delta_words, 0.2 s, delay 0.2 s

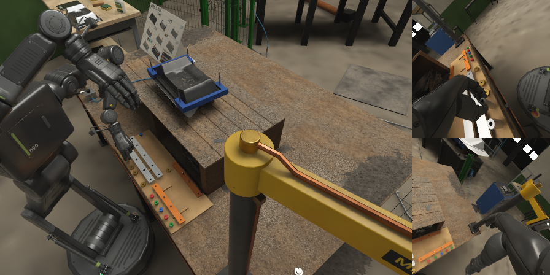R -272 451 595, 0 100 0, 94 0 -33, 96, tips 15 -12 123, 21 106 124, 4 106 125, -13 107 122, -28 104 102. L -475 1034 866, 0 100 0, -59 0 81, 10, tips 15 -35 124, 24 -60 125, 6 -59 125, -9 -41 57, -21 -40 52. Base. Camera 1090, -4 73 69, 100 5 0

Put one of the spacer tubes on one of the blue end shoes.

R right 0 tipaway 0 L right 20 up 32 away 1 ccw 3 close 10t501487496i499507498m500507497r499499499l500500499 B500500500
